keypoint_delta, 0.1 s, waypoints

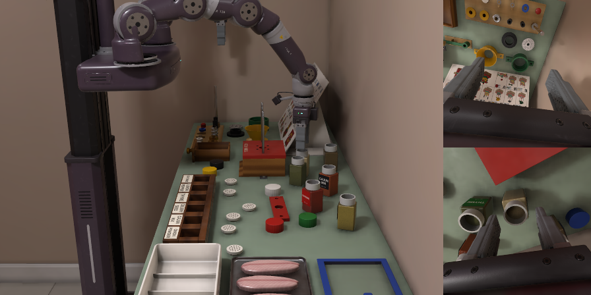R 241 537 1697, -1 100 0, 30 0 95, 55. L -8 271 2207, 0 100 0, 4 0 100, 94. Base. Camera 649, -1 31 95, 100 3 0

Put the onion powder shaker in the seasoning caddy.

R500530500 L500500500500500500500500500 B500501500
